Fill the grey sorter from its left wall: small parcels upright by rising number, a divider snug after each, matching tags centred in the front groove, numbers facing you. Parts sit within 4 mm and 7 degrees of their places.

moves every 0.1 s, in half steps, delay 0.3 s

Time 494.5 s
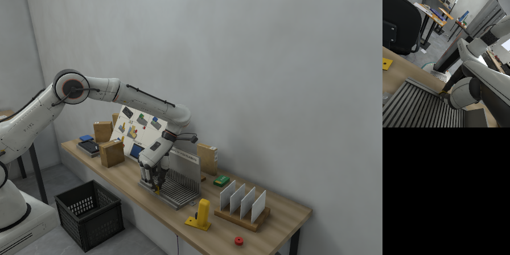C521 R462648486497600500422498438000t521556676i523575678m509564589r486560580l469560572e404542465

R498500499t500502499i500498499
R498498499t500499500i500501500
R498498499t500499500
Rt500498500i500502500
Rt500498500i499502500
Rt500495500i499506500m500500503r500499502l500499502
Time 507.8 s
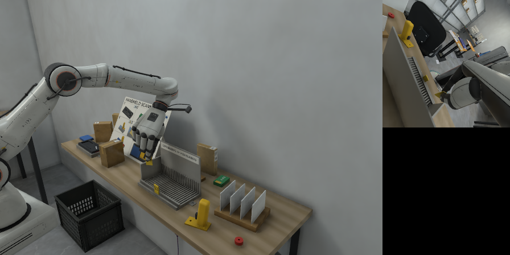C521 R453626504477597507464498407000t521555676i523575678m509565589r485561579l469559572e395537471

R480532489502536501500
R482532489502532501500
R484530492502528501500
R487522493502522501500
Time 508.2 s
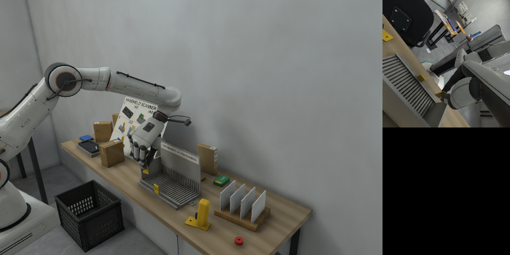C521 R448635502480597514438498421000t521555676i523575678m509565589r485561579l469559572e397537468

R491514494502514501500
hold
R496500499
hold
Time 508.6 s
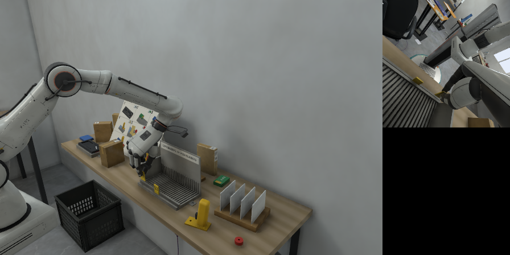C521 R446641501483597518424499435000t521555676i523575678m509565589r485561579l469559572e398536465

hold
hold
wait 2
R498500499498500499500
R498504499496500501500
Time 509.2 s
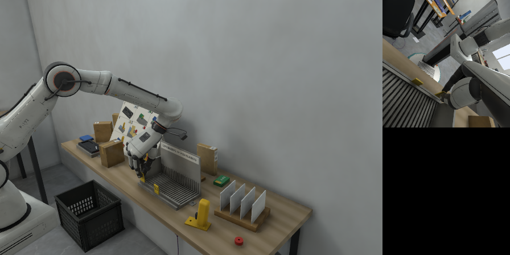C521 R445641501483597519424499435000t521555676i523575678m509565589r485561579l469559572e398536465

R500508500
R500510500
R500508500
R501506502
R503504503
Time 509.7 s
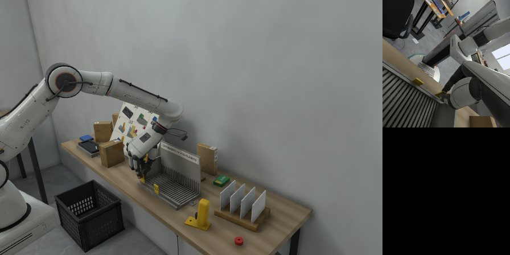C521 R445643501482597516424497436000t521555676i523575678m509565589r485561579l469559572e399538466

R501506502
R500508500
R498510499
R499508498
